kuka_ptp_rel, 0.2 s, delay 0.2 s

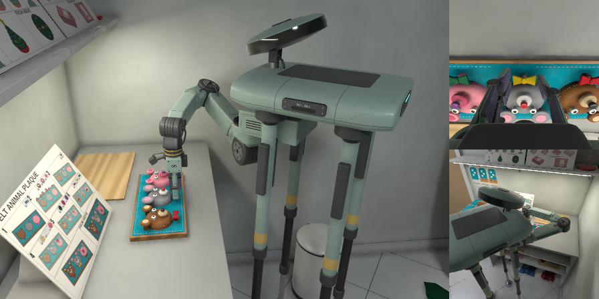R joints 34 107 -74 143 -67 85 72, 431 187 55, 0 0 -100, -63 77 0, 51. Torso joints 601. Base. Camera -307 1060 752, 47 -77 -43, -85 -52 1

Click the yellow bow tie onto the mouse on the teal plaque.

PTP_REL {A1 0.39, A2 0.57, A3 2.06, A4 -0.64, A5 1.96, A6 0.93, A7 -0.50}
GRIP(50.5)
